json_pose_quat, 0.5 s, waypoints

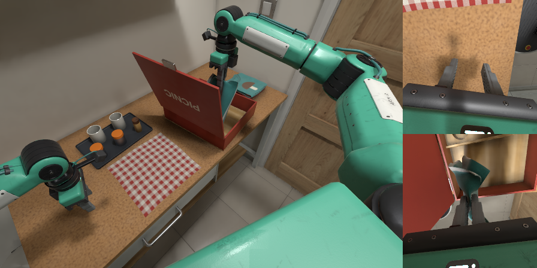R 668 -355 278, -2 5 -100, 49 -87 -5, 7. L 470 182 133, -1 0 -100, -99 -11 1, 43. Base. Head -24 48. Camera 128 -33 682, 61 -27 -75, -41 -91 0
{"right": {"position": [0.668, -0.355, 0.278], "rotation": [0.026, -0.967, -0.254, 0.003], "gripper": 0.007}, "left": {"position": [0.470, 0.182, 0.133], "rotation": [0.001, 0.747, -0.665, -0.004], "gripper": 0.043}, "base": [0.000, 0.000, 0.000], "head": [-0.418, 0.839]}

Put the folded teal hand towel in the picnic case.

{"right": {"position": [0.668, -0.356, 0.206], "rotation": [0.026, -0.967, -0.252, 0.005]}, "left": {"position": [0.470, 0.183, 0.132], "rotation": [0.006, 0.747, -0.665, -0.008]}, "base": [0.000, -0.001, -0.001], "head": [-0.417, 0.841]}
